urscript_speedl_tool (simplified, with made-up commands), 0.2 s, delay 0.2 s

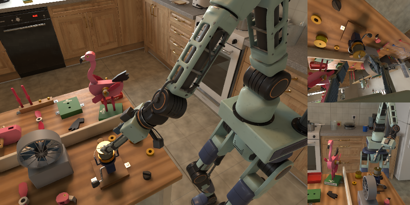R -144 540 446, -64 74 21, -32 -1 -95, 77. Base. Camera 761, -1 65 76, 100 1 0

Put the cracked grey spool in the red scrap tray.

speedl(in_tool([0.021, -0.001, 0.100, 0.00, 0.00, 0.00]), a=5)
rq_move(112)
set_base([0.000, 0.000, 0.00])
